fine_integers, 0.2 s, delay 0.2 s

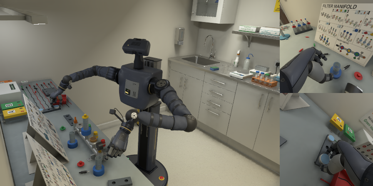R 396 -530 29, 2 0 -100, 96 -26 2, 22, tips 15 21 125, 15 72 125, 6 43 74, -10 41 66, -21 39 60. L 622 279 114, 35 -42 -84, -77 -64 0, 32, tips 15 -15 124, 15 -79 126, 7 -43 74, -10 -40 66, -21 -39 59. Base. Camera 1217 929 793, -73 -57 -38, -63 78 4
39636,-53008,2875,24868,18973,207,2186,1511,2088,12451,1510,7225,12537,614,4325,7446,-975,4071,6622,-2081,3871,5966,62173,27902,11360,25312,-11922,7560,3160,1509,-1450,12445,1457,-7909,12559,668,-4311,7398,-1013,-4006,6594,-2124,-3879,5939,0,0,0

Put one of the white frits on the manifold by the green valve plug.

39634,-53013,2879,24986,18814,205,551,1601,3321,12150,1701,6004,12237,614,4325,7146,-975,4071,6322,-2081,3870,5666,62176,27931,11340,25311,-11920,7557,3159,1525,-1459,12447,1461,-7916,12557,669,-4312,7410,-1019,-3995,6588,-2092,-3884,5948,6,1,4
